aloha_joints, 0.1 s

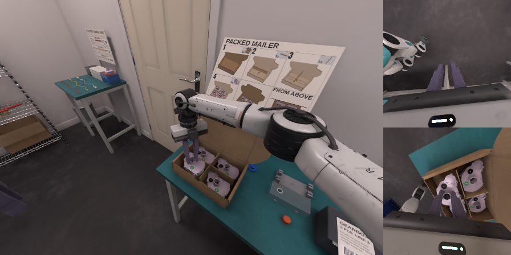R joints 85 -5 -94 45 -85 95 27, 513 1 96, -19 -8 -98, 39 -92 0, 25. L joints 62 99 -45 130 105 -100 -1, 280 400 237, 0 0 -100, 57 82 0, 25. Torso joints 384. Base. Head 0 39. Camera 155 1 563, 77 1 -64, 1 -100 0
[1.079, 1.732, -0.784, 2.272, 1.830, -1.747, -0.011, 0.19, 1.489, -0.088, -1.648, 0.781, -1.481, 1.650, 0.469, 0.19, 0.384, 0.000, 0.000, 0.000, 0.008, 0.689]

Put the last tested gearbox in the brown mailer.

[1.079, 1.732, -0.784, 2.273, 1.830, -1.746, -0.011, 0.19, 1.439, -0.098, -1.670, 0.757, -1.505, 1.600, 0.458, 0.01, 0.384, 0.000, 0.000, 0.000, 0.008, 0.689]
